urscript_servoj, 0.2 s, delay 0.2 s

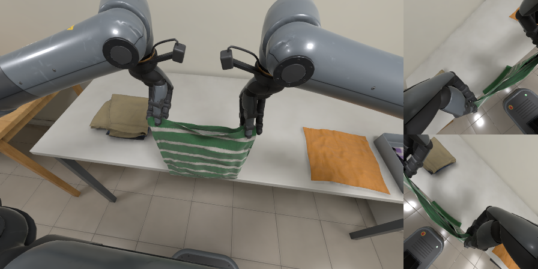R joints 73 59 -50 131 93 -101 80, 411 -57 1139, -50 -6 -87, 86 11 -50, 0, tips 16 37 125, 24 52 126, 6 53 126, -13 47 121. L joints 55 73 -32 136 94 -104 69, 413 161 1143, -50 4 -87, -87 5 50, 0, tips 16 -38 125, 24 -53 126, 6 -53 126, -13 -47 121. Torso joints 716. Base. Head 9 52. Camera 125 11 1464, 61 9 -78, 15 -99 0
servoj([1.2711, 1.0239, -0.8812, 2.2932, 1.6164, -1.7601, 1.3885]) # right
rq_move(255) # right
set_thumb([0.016, 0.037, 0.125]) # right
set_index([0.024, 0.052, 0.126]) # right
set_middle([0.006, 0.053, 0.126]) # right
set_ring([-0.013, 0.047, 0.121]) # right
servoj([0.9541, 1.2661, -0.5657, 2.3748, 1.6378, -1.8200, 1.2059]) # left
rq_move(255) # left
set_thumb([0.016, -0.038, 0.125]) # left
set_index([0.024, -0.053, 0.126]) # left
set_middle([0.006, -0.053, 0.126]) # left
set_ring([-0.013, -0.047, 0.121]) # left
set_torso([0.716])
set_base([0.000, 0.000, 0.0000])
set_head([0.1497, 0.9001])

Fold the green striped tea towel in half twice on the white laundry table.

servoj([1.2845, 1.0282, -0.8621, 2.2953, 1.6427, -1.7736, 1.3939]) # right
rq_move(254) # right
set_thumb([0.018, 0.055, 0.120]) # right
set_index([0.023, 0.043, 0.122]) # right
set_middle([0.006, 0.048, 0.123]) # right
set_ring([-0.012, 0.047, 0.121]) # right
servoj([0.9833, 1.2773, -0.5617, 2.3706, 1.6718, -1.8257, 1.2100]) # left
set_thumb([0.019, -0.064, 0.115]) # left
set_index([0.023, -0.037, 0.119]) # left
set_middle([0.006, -0.045, 0.122]) # left
set_ring([-0.012, -0.047, 0.121]) # left
set_torso([0.715])
set_base([0.000, 0.000, -0.0002])
